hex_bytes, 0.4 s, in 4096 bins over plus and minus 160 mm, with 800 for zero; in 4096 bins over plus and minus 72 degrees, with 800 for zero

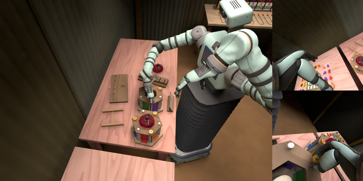R 72 965 738, 0 100 -1, 19 -1 -98, 18, tips 12 24 104, 21 54 105, 6 57 105. L 174 458 393, 0 100 0, 97 0 24, 81, tips 13 10 103, 18 -89 104, 3 -90 105. Base. Camera 1987, -3 76 66, 100 3 0

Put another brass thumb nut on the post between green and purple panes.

80480280580980ACD3F518008008008008008008008008008007FB801800800800000800800800800800800800800800800800800
